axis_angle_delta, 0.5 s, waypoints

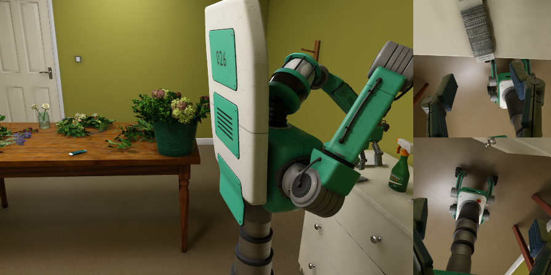R 401 -16 1073, 0 0 -100, 0 -100 0, 116. L 563 211 949, -1 0 -100, 12 -99 0, 70. Base. Camera -423 -905 1474, 23 92 -30, 97 -24 3

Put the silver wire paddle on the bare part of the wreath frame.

right position: -0.1 0.0 0.0; rotation: 0.74 -0.68 0.00 0.1
left position: 0.5 -0.5 -0.4; rotation: -0.19 -0.98 -0.07 0.4
base: 0.0 0.0 0.0
